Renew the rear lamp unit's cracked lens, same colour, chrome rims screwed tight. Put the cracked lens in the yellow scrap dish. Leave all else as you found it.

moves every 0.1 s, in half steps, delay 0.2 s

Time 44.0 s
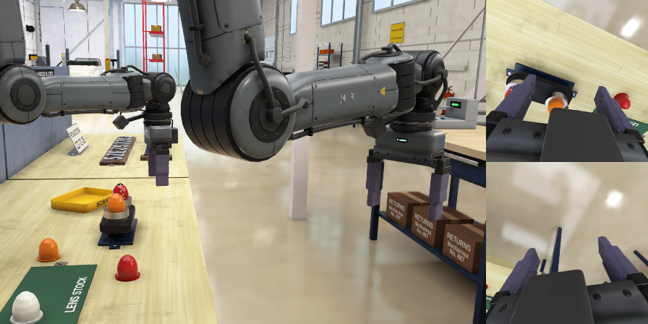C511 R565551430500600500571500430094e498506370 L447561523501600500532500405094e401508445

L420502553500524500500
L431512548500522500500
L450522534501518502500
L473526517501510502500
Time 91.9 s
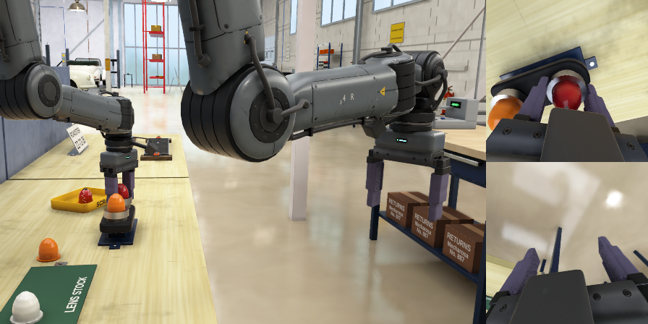C511 R565551430500600500571500430094e498506370 L422581539500600500544500590057e405507454

L501504502500608500500
L501504502500610500500
L501504502500610500500
L501504502500610500500
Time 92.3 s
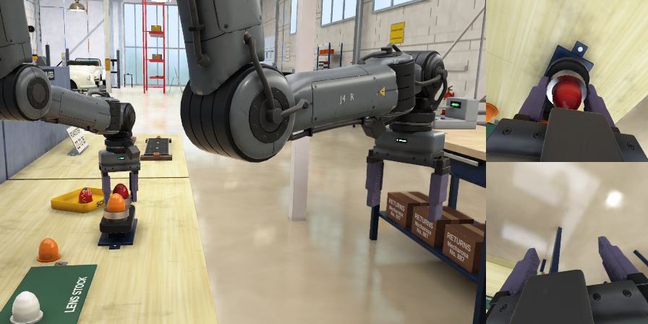C511 R565551430500600500571500430094e498506370 L422581539500600500594500534057e400508454

L501504502500608500500
L501504502500608500500
L501504502500610500500e474494529
L503504500500610500500
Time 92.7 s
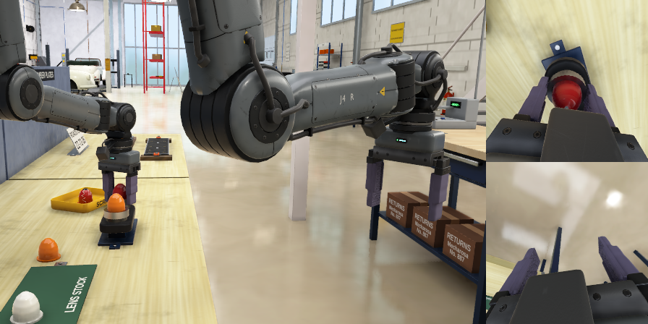C511 R565551430500600500571500430094e498506370 L422581539500600500589500454057e396507455

L503504500500610500500
L503504500500610500500
L503504500500610500500
L503504500500610500500
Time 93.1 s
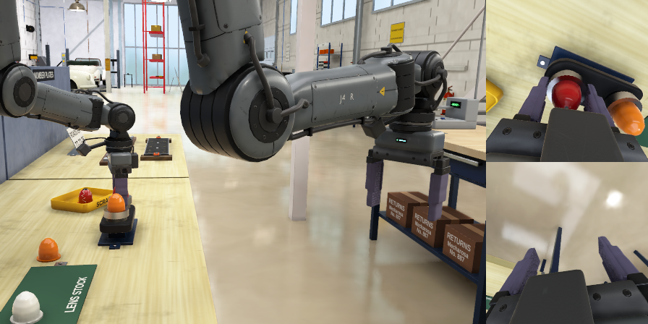C511 R565551430500600500571500430094e498506370 L422581539500600500525500403057e391506461

L503504500500608500500
L503504500500608500500
L503504500500610500500e464474549
L503504500500610500500
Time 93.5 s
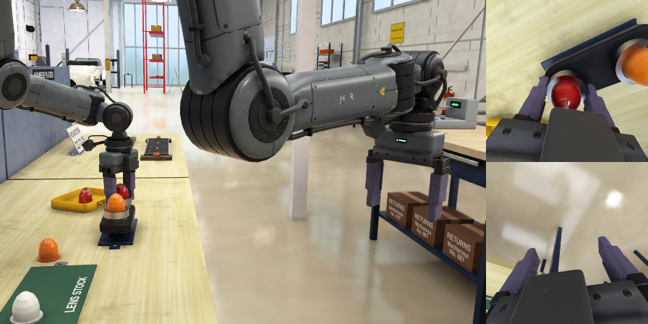C511 R565551430500600500571500430094e498506370 L422581539500600500446500416057e384503470

L503502500500610500500
L503502500500610500500e473472542
L503502500500608500500
L503502500500608500500
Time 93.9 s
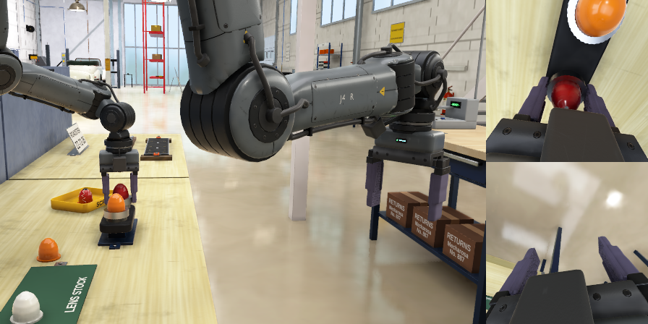C511 R565551430500600500571500430094e498506370 L422581539500600500401500484057e375496481

L502502499500610500500e483472535
L502502499500610500500
L502502499500610500500
L502502499500608500500
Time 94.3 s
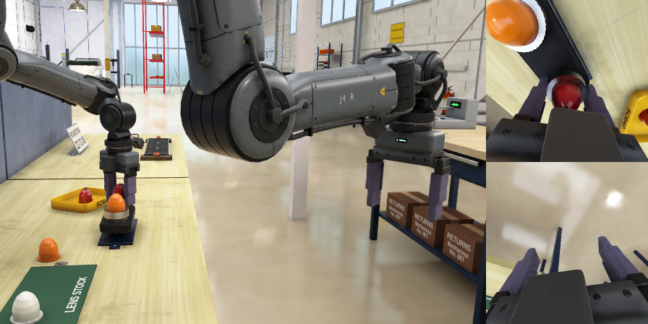C511 R565551430500600500571500430094e498506370 L422581539500600500421500562057e371490489

L503502500500608500500e494476526
L503502500500606500510
L501502502500594500508
L501502502500576500500e497474527
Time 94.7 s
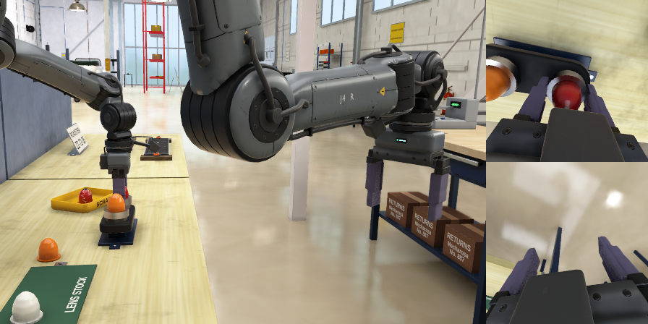C511 R565551430500600500571500430094e498506370 L422581539500600500493500600057e368484496

L501502502500544500500
hold
L499500498500502500500
hold
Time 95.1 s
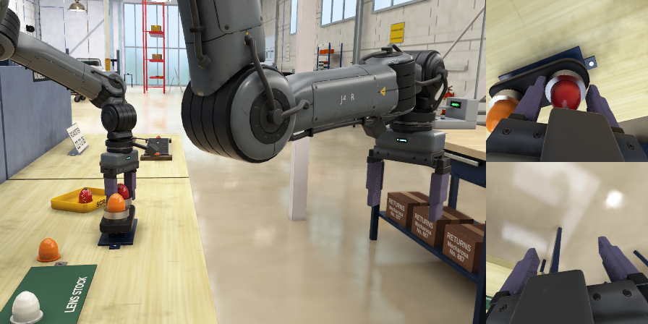C511 R565551430500600500571500430094e498506370 L422581540500600500538500592065e368479501

hold
hold
L500500500500466500500
L500500500500432500500
L502500499500412500500
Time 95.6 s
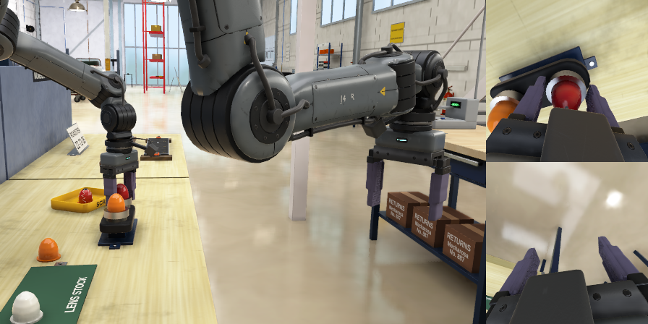C511 R565551430500600500571500430094e498506370 L422581539500600500539500592065e368479501

L500500500500400500500
L500502500500394500500e507526473
L497502500500392500500
L499500498500392500500
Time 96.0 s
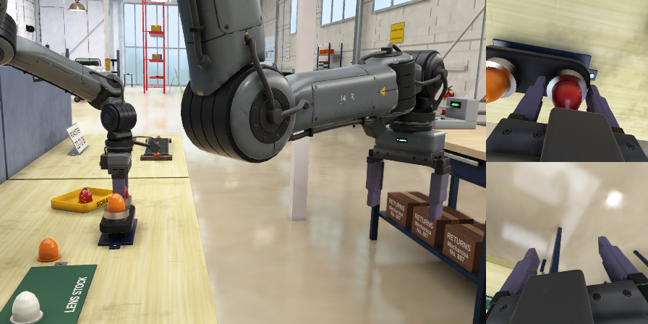C511 R565551430500600500571500430094e498506370 L422581539500600500476500597065e368482498

L500500500500392500500e512528469
L503500500500394500500
L502500499500392500500
L500500500501392502500e520530466
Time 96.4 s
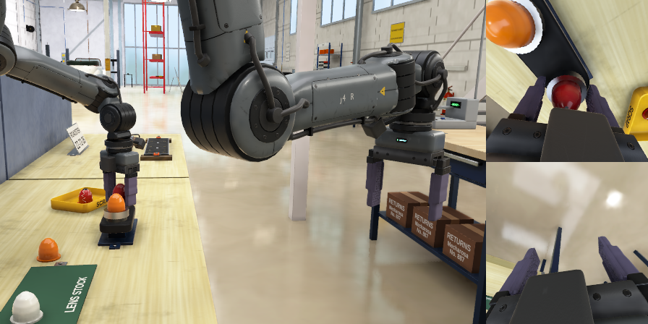C511 R565551430500600500571500430094e498506370 L422581540500600500412500548065e370488491

L500500500500392500500
L502500499500394500500
L498500501500394500500e530530459
L501500502500392500500
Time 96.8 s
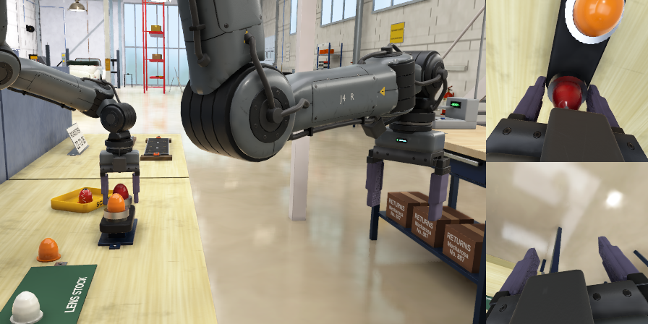C511 R565551430500600500571500430094e498506370 L422581539500600500406500467065e374495483

L502502499500392500500
L500500500501394502500
L499500498500394503500
L500500500500394500500
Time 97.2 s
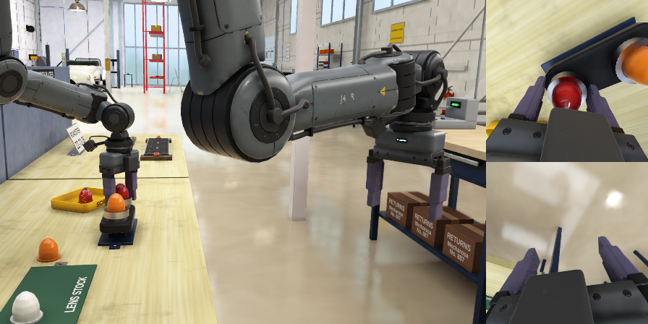C511 R565551430500600500571500430094e498506370 L422581539501600500461500408065e381501474

L501500502500394500500
L500500500500394500500
L500500500501394502500
L500500500501394502500
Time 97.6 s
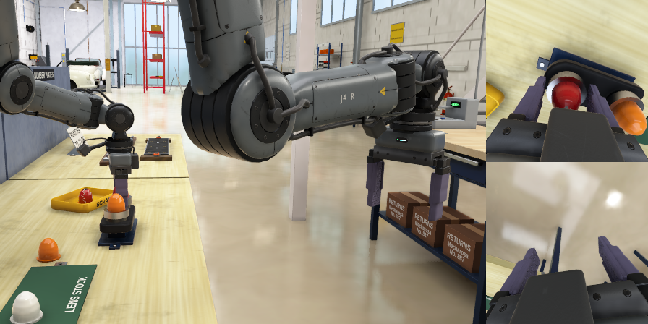C511 R565551430500600500571500430094e498506370 L422581539500600500541500409065e389505465

L501500502500394500500
L501500502500392500500
L500500500501392502500
L500500500501394502500
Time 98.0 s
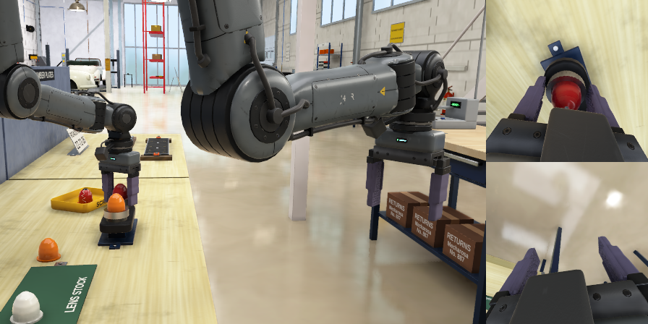C511 R565551430500600500571500430094e498506370 L422581539500600499595500469065e394507458

L500500500501394502500
L501498502501394502500
L500500500500394500500
L498500501500394500500
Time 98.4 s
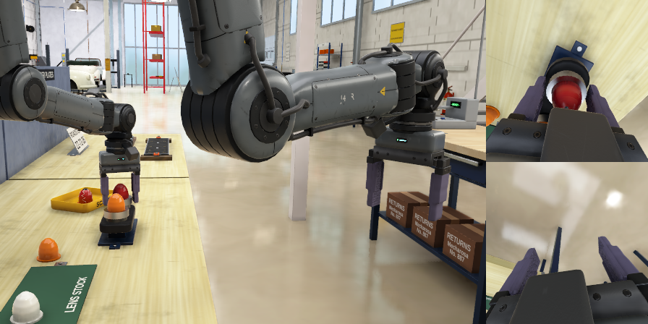C511 R565551430500600500571500430094e498506370 L422581539500600500587500550065e399508454

L500500500501394502500
L500500500501394502500
L500500500500394500500
L500500500500394500500
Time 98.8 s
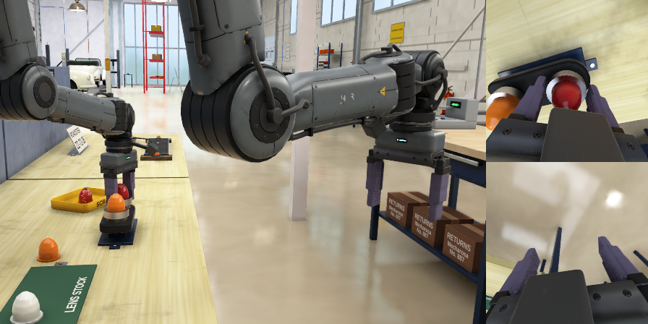C511 R565551430500600500571500430094e498506370 L422581539500600500522500597065e404507454

L501500502501394502500
L500500500500394503500
L500500500498394501500e538488519
L498500501500394500500
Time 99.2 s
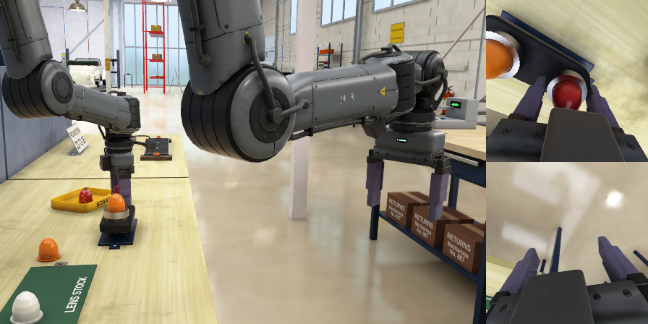C511 R565551430500600500571500430094e498506370 L422581540500600500443500582065e411506456

L497500500500392500500
L502500499500392500500e552480521
L503500500498394501500
L498500501498394501500
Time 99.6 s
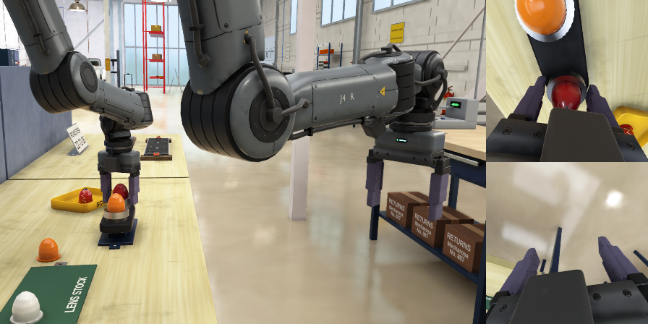C511 R565551430500600500571500430094e498506370 L422581539501600500401500513065e422503460

L500498500500396500479e544474520
L500500500501408502500
L500500500500424503500
L500500500498456501500
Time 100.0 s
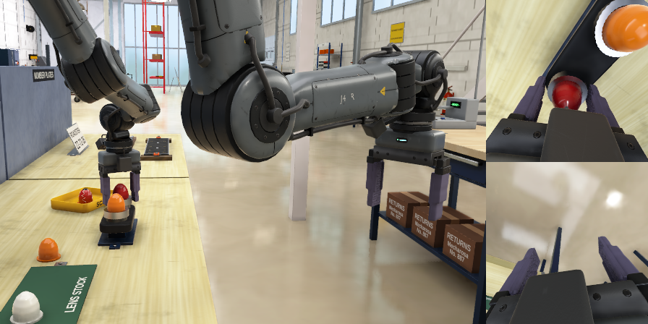C511 R565551430500600500571500430094e498506370 L422581539501600500423501437065e433497465

hold
hold
hold
hold
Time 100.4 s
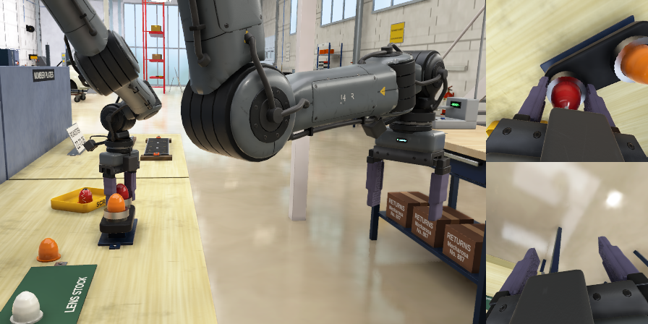C511 R565551430500600500571500430094e498506370 L422581539500600500451500413057e437494467

hold
L501500502500526500500
L501500502500556500500
L500500503500576500500
L500500503500590500500
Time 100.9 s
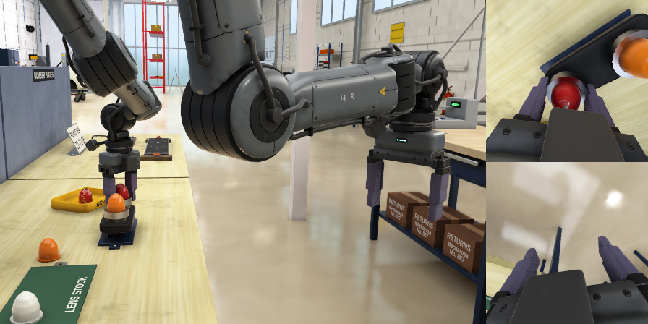C511 R565551430500600500571500430094e498506370 L422581539500600500439500421057e436495467

L500500503500600500500e456526480
L500500503502606499500
L500500503502608499500
L502500503500608500500
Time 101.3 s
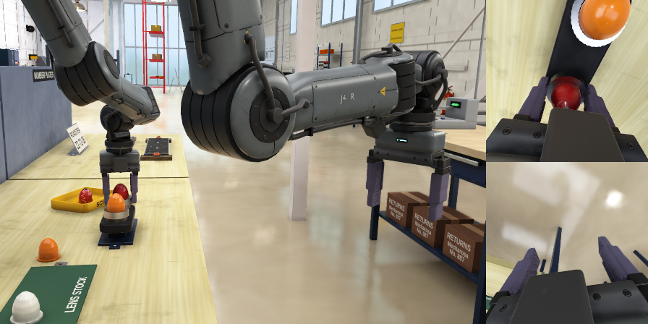C511 R565551430500600500571500430094e498506370 L422581539500600500402500480057e429499464

L502500503500608500500e445522478
L502500503500608500500
L502500503500608500500
L504500502499608498500
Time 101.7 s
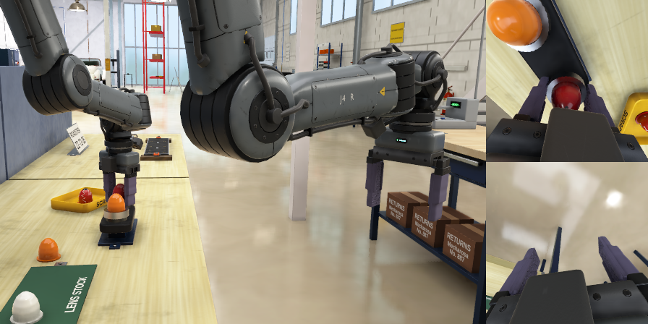C511 R565551430500600500571500430094e498506370 L422581539499600500419500558057e417504459

L504500502499608498500
L504500502499608498500
L503500500499606498500
L503500500499608498500
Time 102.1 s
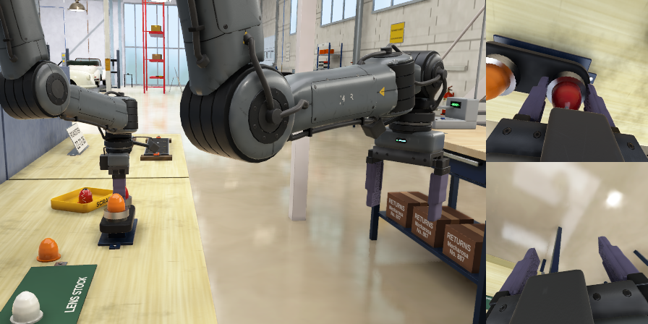C511 R565551430500600500571500430094e498506370 L422581539499600500488500599057e408507455

L504500499500608500500
L504500499500606500500
L504500499500608500500
L504500499500608500500
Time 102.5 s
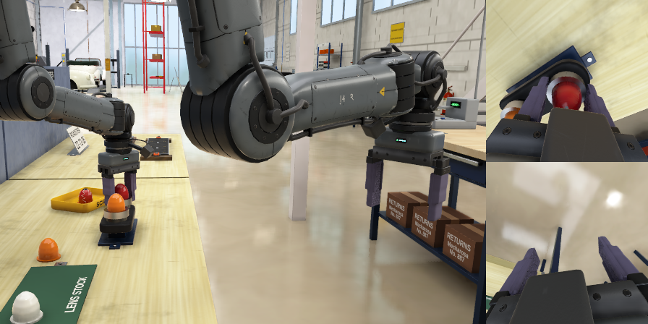C511 R565551430500600500571500430094e498506370 L422581540500600500565500576057e402508453

L503500498500608500500
L502500499500606500500
L502500499500606500500e475496520
L502500499500608500500
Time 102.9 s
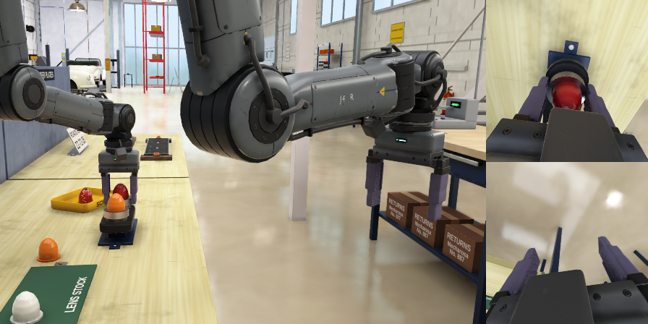C511 R565551430500600500571500430094e498506370 L422582540500600500600500502057e398508454

L502500499500606500500
L502500499500606500500
L502500499501608502500
L500500500501608502500
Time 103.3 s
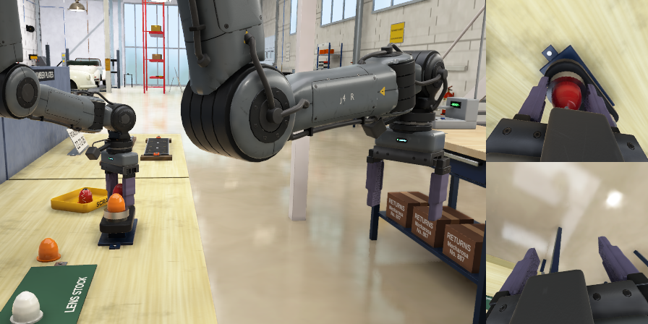C511 R565551430500600500571500430094e498506370 L422582540500600500569500428057e393507459

L500500500501606502500
L500500500501606502500
L500500500501608502500
L501500502500606500500
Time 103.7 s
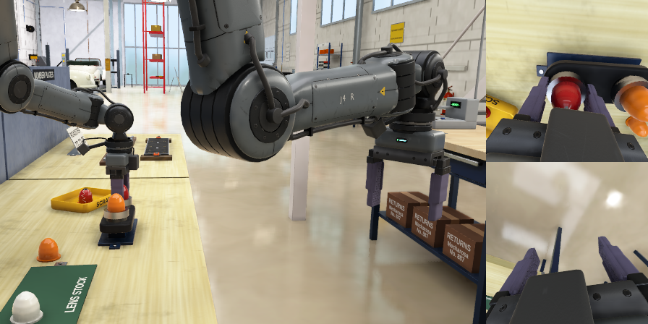C511 R565551430500600500571500430094e498506370 L422582539500600500493500400057e387504467

L501500502500606500500
L501500502500606500500e468474541
L501500502500606500500
L501500502500606500500
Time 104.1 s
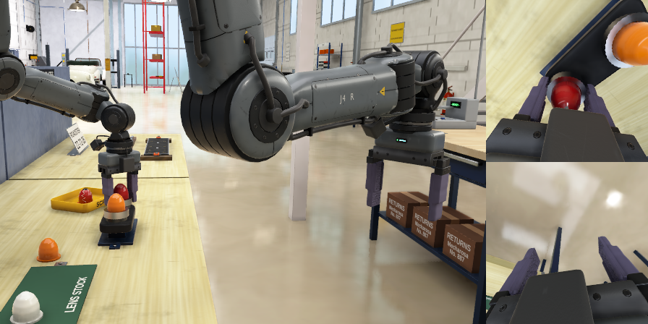C511 R565551430500600500571500430094e498506370 L422582539500600500422500438057e378499478

L501500502500606500500
L502500503502606499500e482474533
L502500503502604499500
L502500503502598499500
